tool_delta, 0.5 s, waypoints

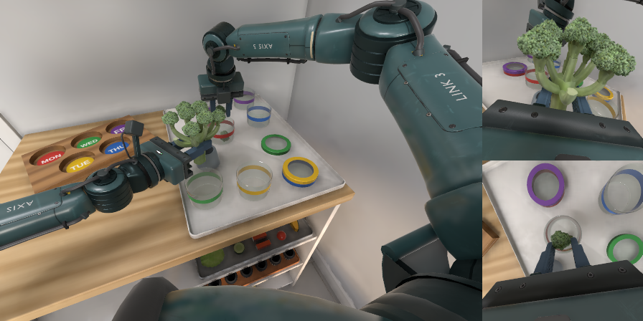R -60 316 543, -9 96 26, 97 2 25, 32. L -96 298 384, 62 10 78, 78 0 -62, 33. Base. Head -21 43. Camera 1265, 0 69 73, 100 0 0

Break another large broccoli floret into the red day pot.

R511501526499500500489 L501500500500500500487 B500500500
